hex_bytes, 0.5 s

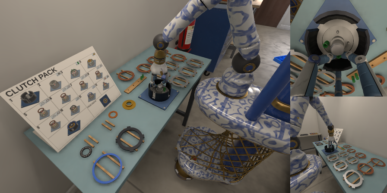R 72 551 677, 0 100 0, -94 0 34, 39, tips 0 -14 146, 11 7 147, -49 28 147. Base. Camera 604, 0 69 72, 100 0 0

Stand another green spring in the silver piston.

80080184B800800800D35800800800800800800800800800800800800
